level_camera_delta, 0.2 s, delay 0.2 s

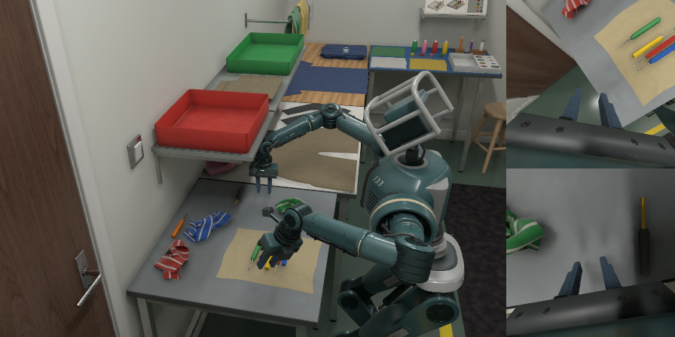R 19 1049 1603, 0 100 0, -97 1 23, 34. L 16 904 1001, -39 90 17, 84 28 47, 31. Base. Camera 1095, -1 51 86, 100 3 0

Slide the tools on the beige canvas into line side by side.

R500500500 L510519505525488500500 B500500500
